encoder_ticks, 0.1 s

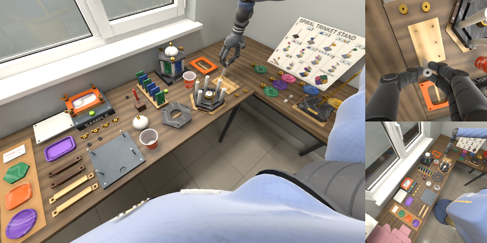R joints 113 45 -127 84 -70 21 29, 857 -446 123, -1 7 -100, -13 99 7, 7, tips 0 -17 176, 15 13 179, -15 13 178. Torso joints 605. Base. Camera 128 -21 649, 55 -10 -83, -19 -98 0
3336,2563,608,2999,1249,2288,2376,7,0,-17,176,15,13,179,-15,13,178,605,0,0,2048

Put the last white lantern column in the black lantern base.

3383,2564,605,3016,1216,2312,2380,0,0,-6,172,15,3,175,-15,5,175,605,0,0,2048
